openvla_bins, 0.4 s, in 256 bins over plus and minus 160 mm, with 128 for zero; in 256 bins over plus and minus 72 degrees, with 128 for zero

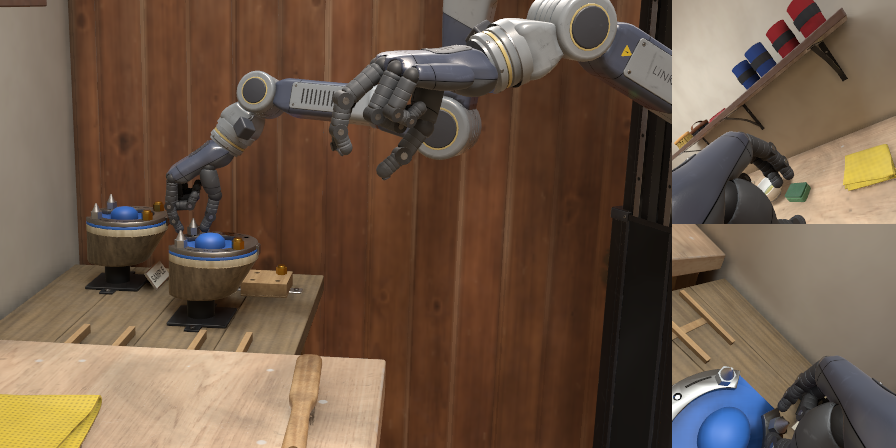R -232 0 1530, -2 97 24, -100 0 -8, 12, tips 15 28 124, 15 67 126, 6 43 73, -10 41 64, -21 39 59. L 29 -68 907, -50 86 7, 81 44 40, 36, tips 15 -21 125, 24 -72 125, 6 -72 125, -10 -40 66, -21 -39 59. Base. Camera 501, 2 -97 -23

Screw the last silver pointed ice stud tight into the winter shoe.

128 129 129 130 52 110 33 128 128 129 128 128 128 128 128 128 128 127 129 128 128 128 128 128 128 128 128 128 95 128 128 128 128 128 128 128 128 128 128 128 128 128 128 128 128 128 128
